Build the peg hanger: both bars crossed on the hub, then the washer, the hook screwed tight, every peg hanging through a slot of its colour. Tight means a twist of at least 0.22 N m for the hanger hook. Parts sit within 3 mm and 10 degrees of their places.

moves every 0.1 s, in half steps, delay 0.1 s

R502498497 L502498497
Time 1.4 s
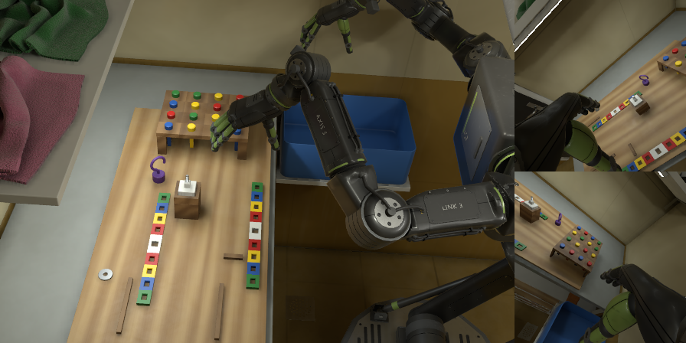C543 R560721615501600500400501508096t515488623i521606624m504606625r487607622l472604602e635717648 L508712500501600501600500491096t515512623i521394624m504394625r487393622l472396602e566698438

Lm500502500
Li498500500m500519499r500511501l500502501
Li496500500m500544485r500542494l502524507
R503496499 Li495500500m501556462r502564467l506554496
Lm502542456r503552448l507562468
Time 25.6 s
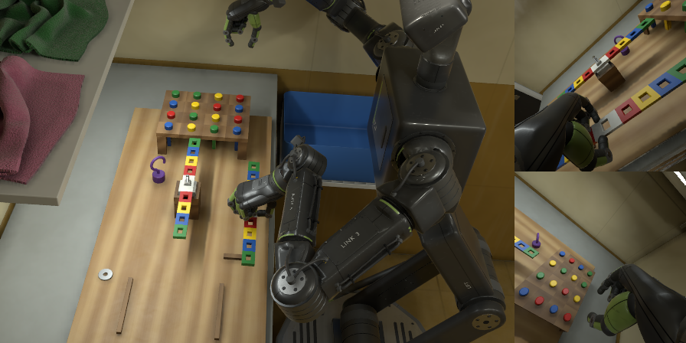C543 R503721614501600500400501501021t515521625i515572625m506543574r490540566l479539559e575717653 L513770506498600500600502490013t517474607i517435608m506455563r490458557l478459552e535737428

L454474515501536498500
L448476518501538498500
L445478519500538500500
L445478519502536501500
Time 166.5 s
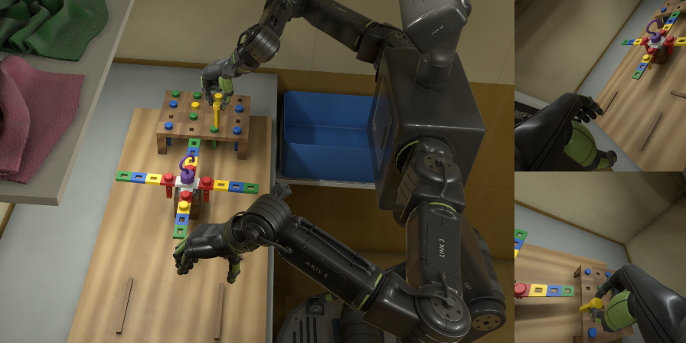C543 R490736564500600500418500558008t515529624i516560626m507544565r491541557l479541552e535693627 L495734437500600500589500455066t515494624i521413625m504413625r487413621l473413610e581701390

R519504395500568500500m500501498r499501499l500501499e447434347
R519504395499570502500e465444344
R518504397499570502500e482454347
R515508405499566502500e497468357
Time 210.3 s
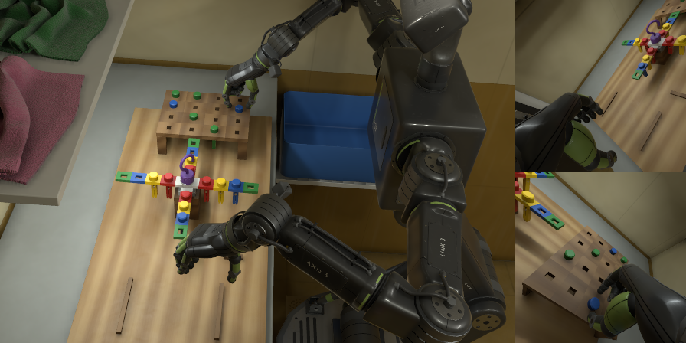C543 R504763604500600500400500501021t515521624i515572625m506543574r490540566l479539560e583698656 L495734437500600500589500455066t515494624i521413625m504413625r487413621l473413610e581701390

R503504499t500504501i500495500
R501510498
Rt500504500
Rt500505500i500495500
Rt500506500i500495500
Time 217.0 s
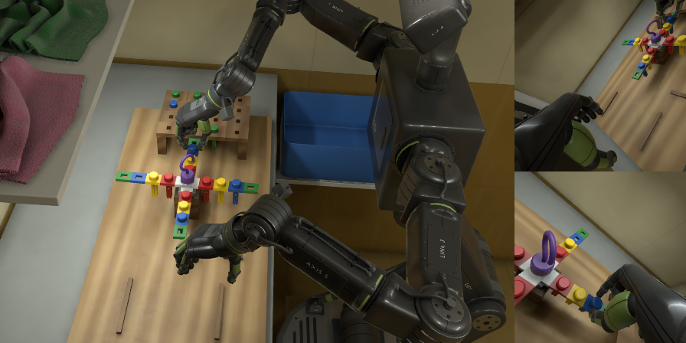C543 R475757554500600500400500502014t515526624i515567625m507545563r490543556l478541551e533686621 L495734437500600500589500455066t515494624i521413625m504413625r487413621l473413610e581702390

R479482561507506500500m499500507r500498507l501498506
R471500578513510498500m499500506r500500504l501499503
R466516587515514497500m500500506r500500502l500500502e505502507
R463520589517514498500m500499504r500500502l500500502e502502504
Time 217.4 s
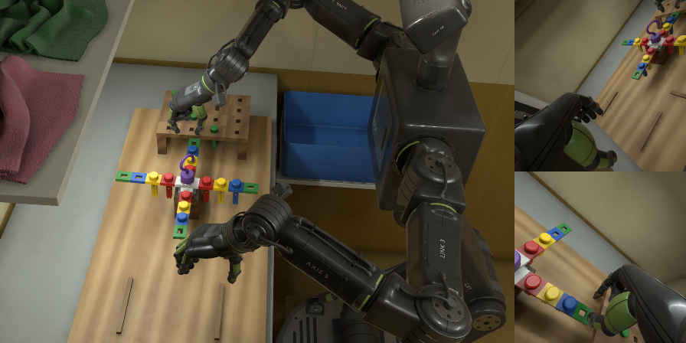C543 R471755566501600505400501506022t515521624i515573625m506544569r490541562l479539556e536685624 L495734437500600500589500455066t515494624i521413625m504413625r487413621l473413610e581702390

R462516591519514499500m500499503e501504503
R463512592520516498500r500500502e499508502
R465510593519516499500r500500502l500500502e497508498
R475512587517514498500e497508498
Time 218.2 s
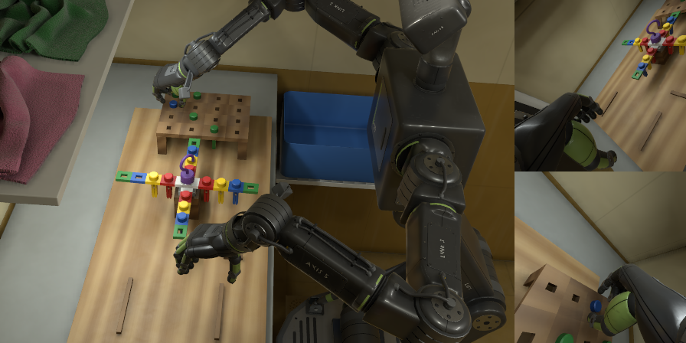C543 R458762602508596528404500527022t515521624i515573626m506543574r490541566l478539559e536688626 L495734437500600500589500455066t515494624i521413625m504413625r487413621l473413610e581702390

R503500506e500512504
Re499508502
hold
hold
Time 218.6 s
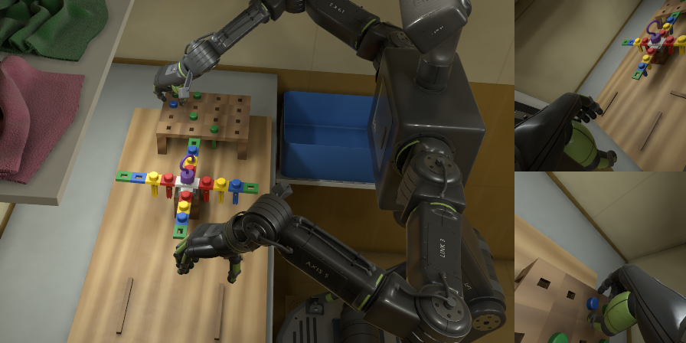C543 R458763605509595530404500527022t515521624i515573626m506543574r490540566l479539560e536690627 L495734437500600500589500455066t515494624i521413625m504413625r487413621l473413610e581702390

hold
hold
R503504499t500505500i500494500
R503508499
R502506501t500505500
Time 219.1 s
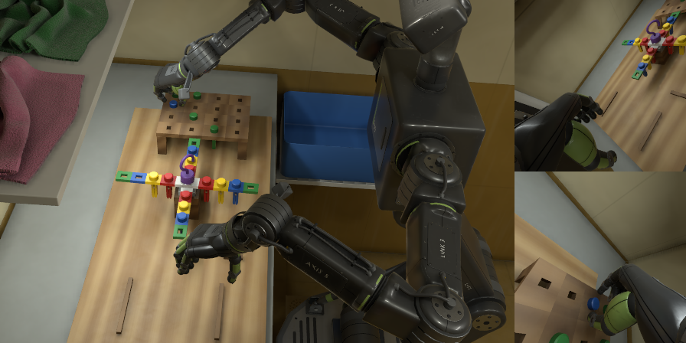C543 R458764605508595530404500527018t515523624i515570626m506543574r490540566l479539560e536690627 L495734437500600500589500455066t515494624i521413625m504413625r487413621l473413610e581702390

Rt500504500i500494500
Rt500504500i500494500
Rt500504500i500494500
Rt500504500i501494500
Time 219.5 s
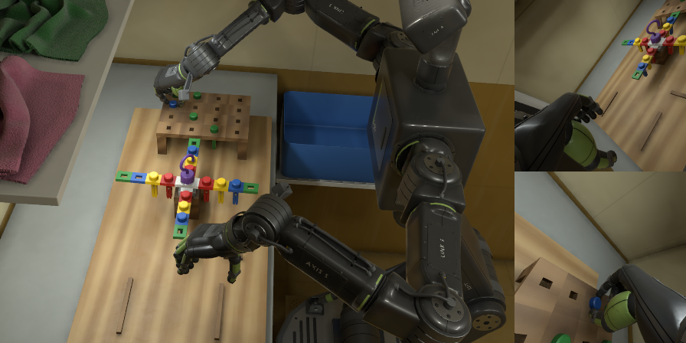C543 R458765605508595530404500527010t515529625i515563626m506543574r490540566l479539560e536690627 L495734437500600500589500455066t515494624i521413625m504413625r487413621l473413610e581702390

R503496502t500502499i500496499
R503484502t500507498i501492497m500500499r500500498l500500498
R502464501t501512496i502488495m500500497r500500497
R502438501t501514496i502488496l501500497
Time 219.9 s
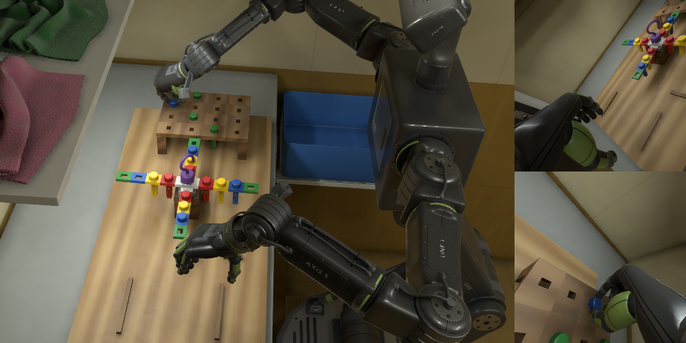C543 R458761605508595530404500527008t515529624i515561625m506543573r490540565l479539558e537689627 L495734437500600500589500455066t515494624i521413625m504413625r487413621l473413610e581702390

R502416501m500500497r500500497
R502404497m500500497r500500497l501500497e511458497
R501404487500498500500i502488496m500500497r500500497e508456491
R500416463502484501500i502487496m500500497r500500497l500500498e504464489
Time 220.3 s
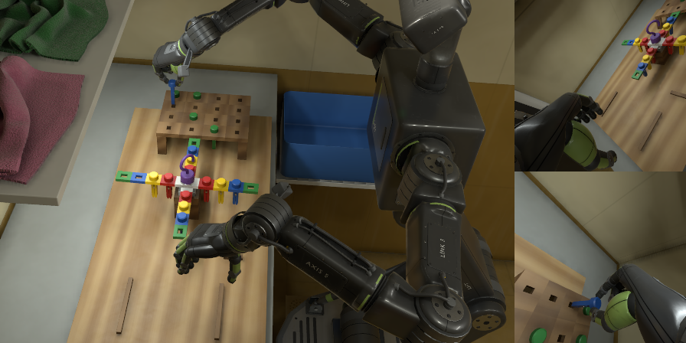C543 R458742603508595529404500526008t515530624i516561625m506544569r490540561l479539555e540680627 L495734437500600500589500455066t515494624i521413625m504413625r487413621l473413610e581702390

R499438437500466500500m500500497r500500497l500500498e502474489
R499466414501450498500
R497488401501440498500m500500497r500501498l500501498
R498502395500436500500
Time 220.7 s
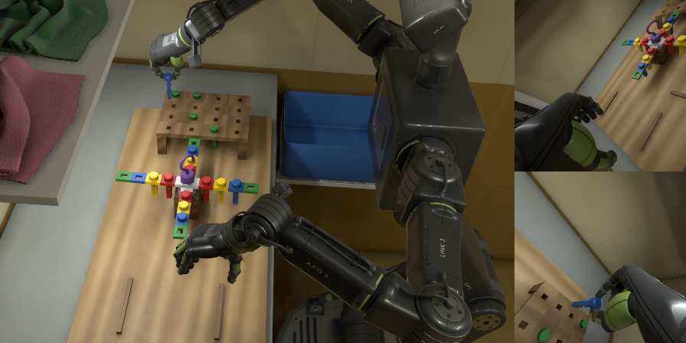C543 R457734586498595531400500492008t515530624i516561625m506544566r491540558l479540553e539677625 L495734437500600500589500455066t515494624i521413625m504413625r487413621l473413610e581701390

R496506394497438501500e481506477
R495508393498440499500t502513497m500501498r499501499l500501499
R494506395500442500500
R492506394500444500500
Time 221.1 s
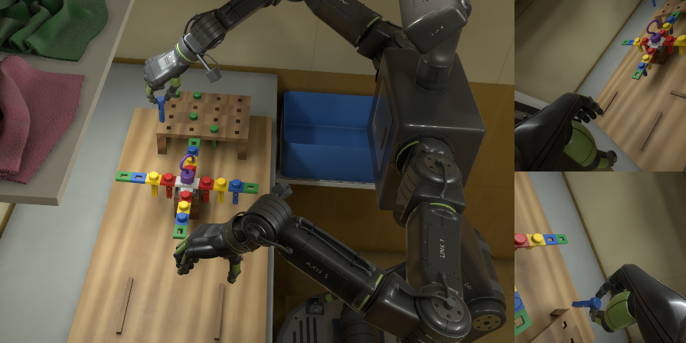C543 R455735565486595528412501453008t515530624i516561625m506544564r490541557l479541552e535678620 L495734437500600500589500455066t515494624i521413625m504413625r487413621l473413610e581702390

R490504397500446500500r500501499l500501499e467516453
R487504398498446499500e465520445
R487502398497446501500e464530442
R488504405499448502500e467536442
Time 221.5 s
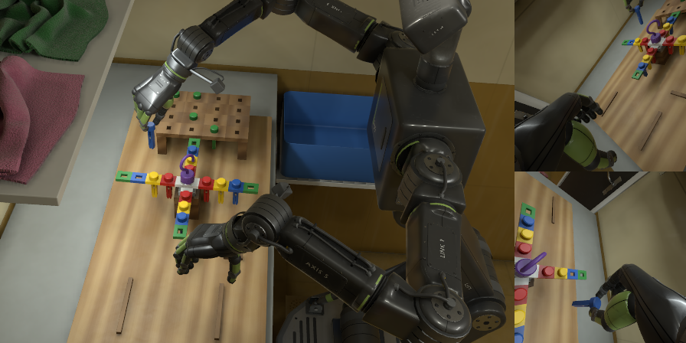C543 R452736538475595518442500419008t515530624i516561625m506545563r490542556l478542551e526684607 L495734437500600500589500455066t515494624i521413625m504413625r487413621l473413610e581701390

R489504418499452502500
R491512447500462500500
R493520475500476500500
R497514494499488502500
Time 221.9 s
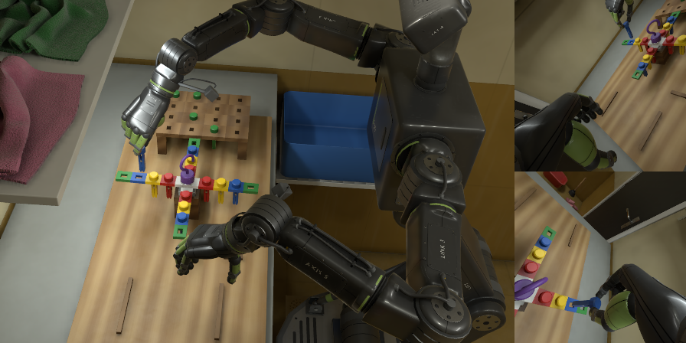C543 R449739525471595510467500406008t516530624i516561625m506545563r490542556l478542551e521691597 L495734436500600500589500455066t515494624i521413625m504413625r487413621l473413610e581701390

hold
hold
hold
R502500504
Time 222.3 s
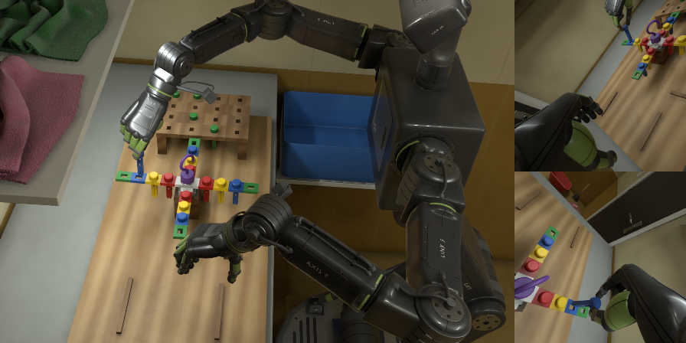C543 R449740525471595509468500405008t516530624i516561625m506545563r490542556l478542551e521692597 L495734437500600500589500455066t515494624i521413625m504413625r487413621l473413610e581701390

R500502504
R498504508
R498504511
R498506511
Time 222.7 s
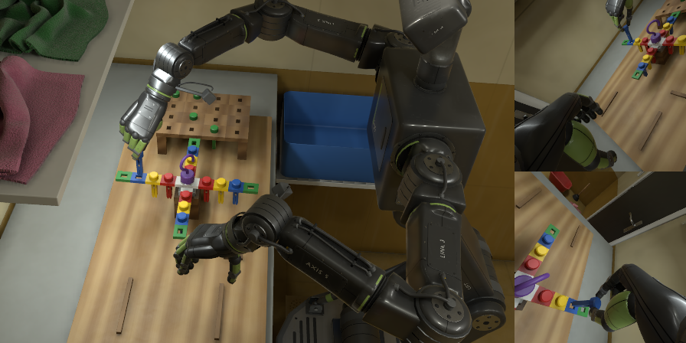C543 R448741525471595510468500405008t516530624i516561625m506545563r490542556l478542551e521693597 L495734437500600500589500455066t515494624i521413625m504413625r487413621l473413610e581701390

R497506505
R496506502
R497506501
R500506500
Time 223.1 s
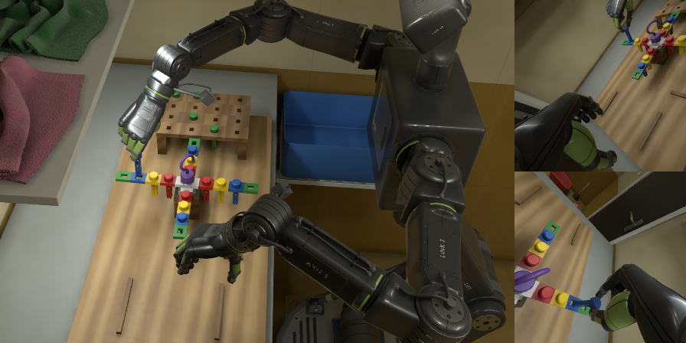C543 R447743526471595510468500405008t516530624i516561625m506545563r490542556l478542551e521695597 L495734437500600500589500455066t515494624i521413625m504413625r487413621l473413610e581701390

R503506499
R503506502
R503504502
hold
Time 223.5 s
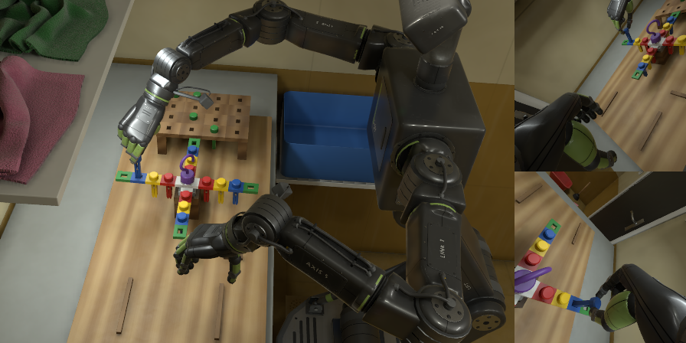C543 R447745526471595510468500405008t516530624i516561625m506545563r490542556l478542551e521695597 L495734437500600500589500455066t515494624i521413625m504413625r487413621l473413610e581701390

R503498502
hold
hold
R503512502
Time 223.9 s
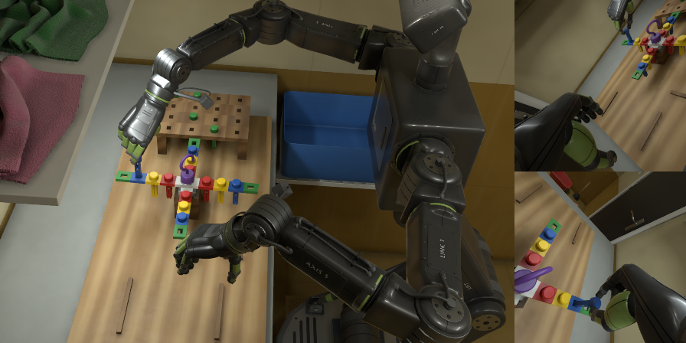C543 R447745526471595510468500405008t516530624i516561625m506545563r490542556l478542551e521695597 L495734437500600500589500455066t515494624i521413625m504413625r487413621l473413610e581701390

R503528502
R503542502
R503548502e499520497
R504542500
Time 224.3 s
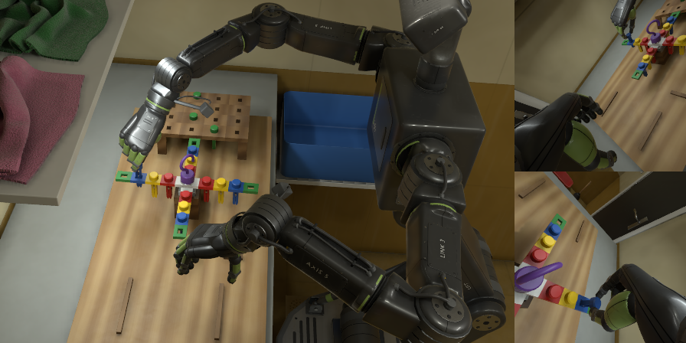C543 R447752526471595510468500405008t516530624i516561625m506545563r490542556l478542551e520699597 L495734437500600500589500455066t515494624i521413625m504413625r487413621l473413610e581701390

R504528500
R502512501
R502502501
hold
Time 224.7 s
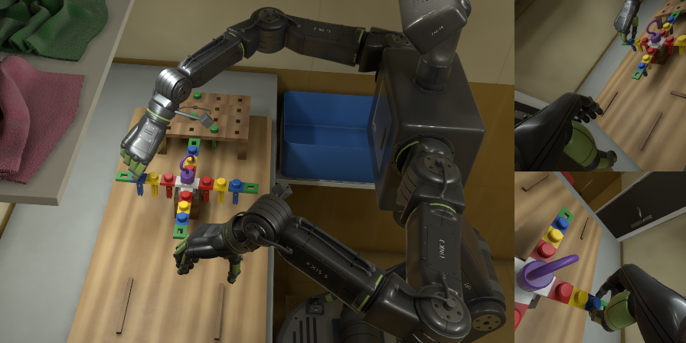C543 R447758526470595510468500405008t516530624i516561625m506545563r490542556l478542551e520701597 L495734437500600500589500455066t515494624i521413625m504413625r487413621l473413610e581701390

hold
R502496504t500510497i501491497r500501500
Rt500503499i500497499
R502494501t500499500i500501500r500499500
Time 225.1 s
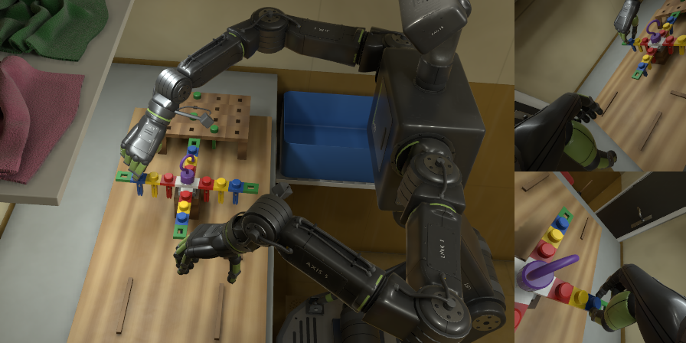C543 R447758526470595510468500405009t515530624i515562625m506545563r490543556l478542551e520701597 L495734437500600500589500455066t515494624i521413625m504413625r487413621l473413610e581701390

R503490502t500497500i500503500r500499500
R506478506t500495500i500505500
R508466514t500491500i500510500m500500502r500500503l500498503
R522458531502510501500t500494500i500508500m500499507r500499503l500499503
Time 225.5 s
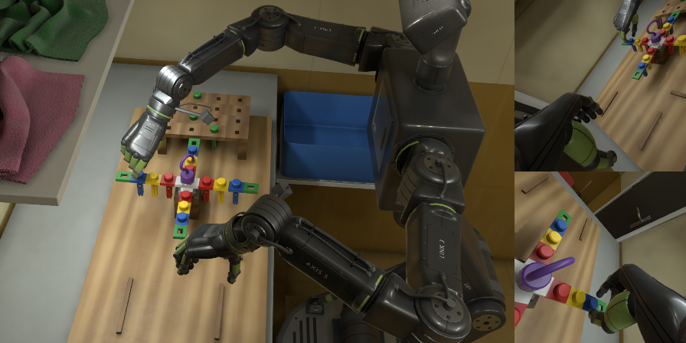C543 R448754527470595510468500405017t515524624i515567625m506545563r490541557l478542551e521699598 L495734437500600500589500455066t515494624i521413625m504413625r487413621l473413610e581701390

R540460551505522503500t500497500m500499509r500499507l501498506
R557480565508536507500l500499504e532434560
R568506574508546507500m500500505l500500503
R574518577509550505500r500500502l500500502
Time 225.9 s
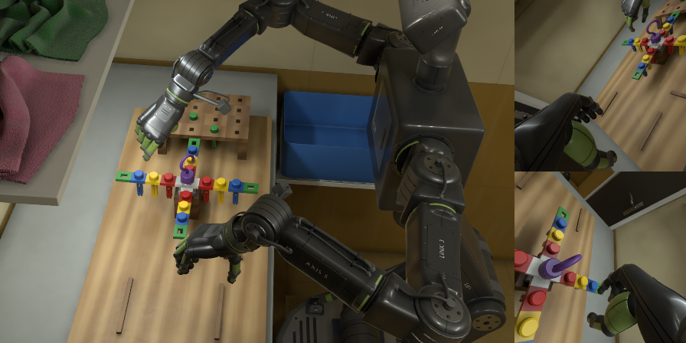C543 R459750540470593522446503416022t515521624i515573625m506544572r490540563l478540557e527687611 L495734437500600500589500455066t515494624i521413625m504413625r487413621l473413610e581702390

R573518579510552506500r500500502
R569518581511558509500r500500502
R565518583511562509500l501500501e514494520
R564516585511564509500e509494512
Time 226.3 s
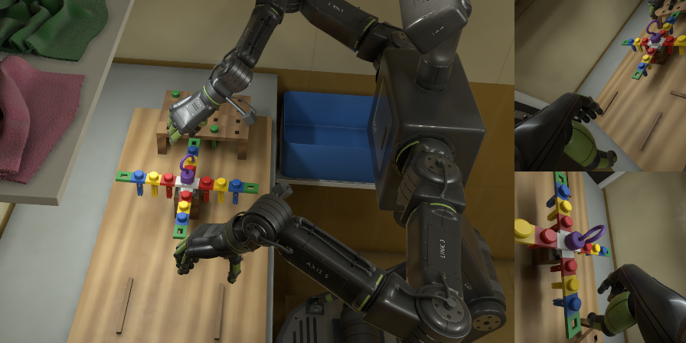C543 R474754558478589540416504446022t515521624i515573625m506544574r490540565l478540558e532685620 L495734437500600500589500455066t515494624i521413625m504413625r487413621l473413610e581702390

R561518586514564508500e503498506
R555524580514562508500l500499501
R545528570512556507500
R531532550510544503500
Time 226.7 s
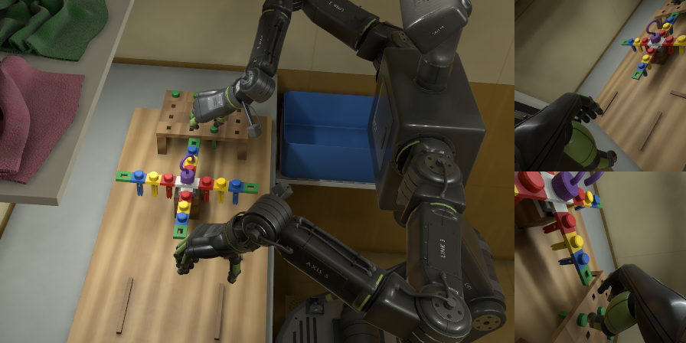C543 R485758574492584553401501483022t515521624i515573625m506544574r490540566l479539559e533685621 L495734437500600500589500455066t515494624i521413625m504413625r487413621l473413610e581701390

R517532531508530502500
R508522514
R504506505502504501500
R503498502500502500500
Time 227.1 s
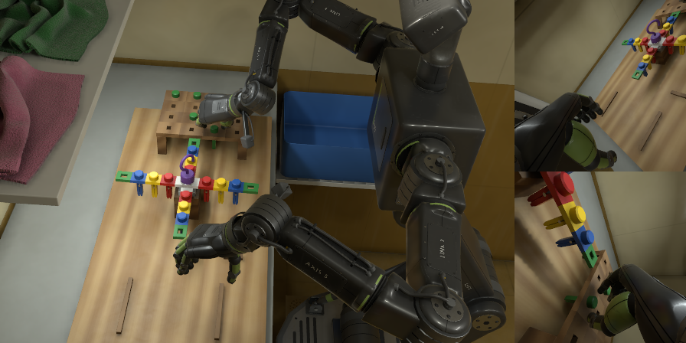C543 R488764580500582557400500501022t515521624i515573625m506544574r490540566l479539560e531690619 L495734437500600500589500455066t515494624i521413625m504413625r487413621l473413610e581701390

hold
R502500501t500505500i500495500
R500504500
R501506498t500505500i500495500
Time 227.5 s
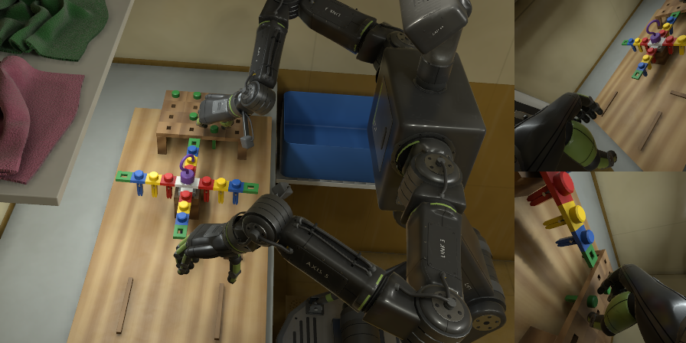C543 R488764580501582557400500502019t515523624i515571626m506544574r490540566l479539560e531690619 L495734437500600500589500455066t515494624i521413625m504413625r487413621l473413610e581701390

R501504498t500504500i500495500
R503502499t500504500i500495500
Rt500504500i500495500
Rt500504500i500495500
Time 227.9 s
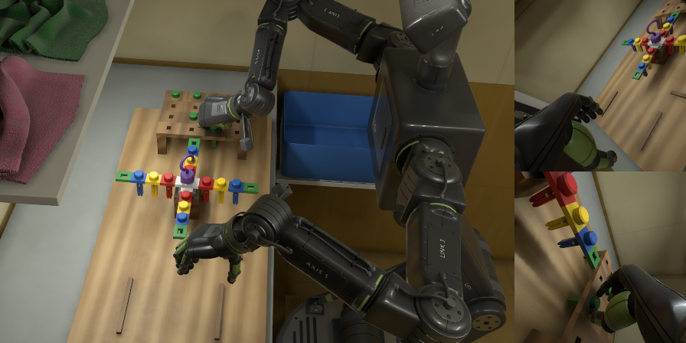C543 R488765579501582557400500502010t515529624i516564626m507544574r490540566l479539560e530691618 L495734437500600500589500455066t515494624i521413625m504413625r487413621l473413610e581701390

Rt500501500
R502496501t500504499i500495499l500500499
R502484501t500508498i501491497m500500497r500500497l500500498e503484499
R501466503t501512496i502489496l501500497
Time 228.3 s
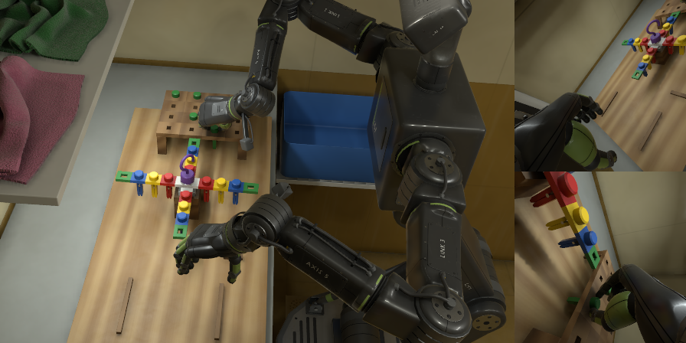C543 R488764579501582557400500502009t515529625i515562626m507544574r490540566l479539559e530691618 L495734437500600500589500455066t515494624i521413625m504413625r487413621l473413610e581701390

R501440503m500500497r500500497l501501497
R501418503t501514496i502488496m500500497r500500497
R498406499t501513497m500500497r500500497l501501498
R492404491500498500500m500500497r500500497l500500498e515450497
